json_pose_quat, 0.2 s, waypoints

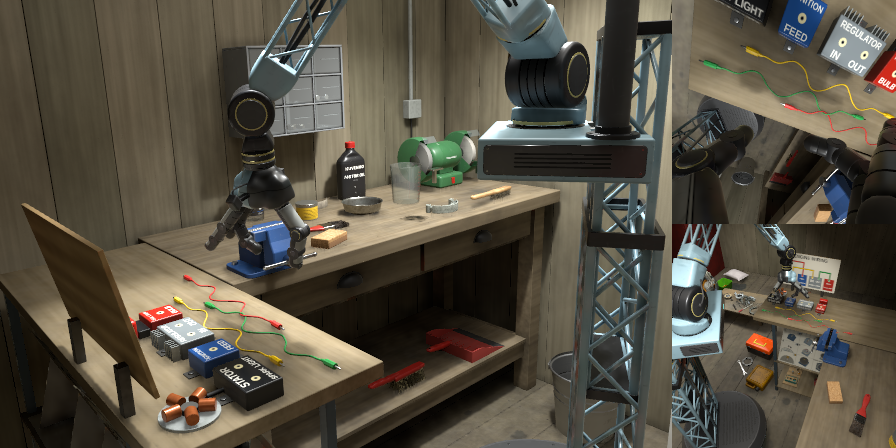R 538 402 171, 1 -14 -99, 99 -17 3, 65, tips 0 -54 176, 30 124 157, 0 35 163, -30 125 157. Base. Camera 32 1384 510, 34 -91 -25, -94 -34 -4
{"arm": {"position": [0.538, 0.402, 0.171], "rotation": [0.055, 0.762, 0.643, -0.042], "gripper": 0.065, "thumb": [0.000, -0.054, 0.176], "index": [0.030, 0.124, 0.157], "middle": [0.000, 0.035, 0.163], "ring": [-0.030, 0.125, 0.157]}, "base": [0.000, 0.000, 0.000]}

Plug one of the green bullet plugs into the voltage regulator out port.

{"arm": {"position": [0.516, 0.416, 0.150], "rotation": [0.056, 0.847, 0.525, -0.057], "gripper": 0.048, "thumb": [0.000, -0.044, 0.169], "index": [0.030, 0.124, 0.158], "middle": [0.000, 0.025, 0.160], "ring": [-0.030, 0.124, 0.157]}}
